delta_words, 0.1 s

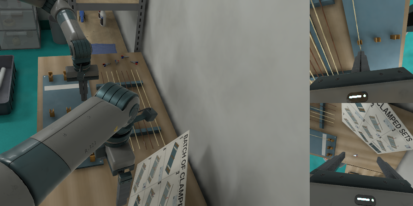R -25 615 357, 0 100 0, 41 0 -91, 128. L -206 859 888, 0 100 0, -96 0 -28, 1. Base. Camera 917, 9 69 72, 99 -14 0

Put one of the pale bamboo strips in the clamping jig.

R right 0 L right 1 down 8 away 1 close 1 B500500500
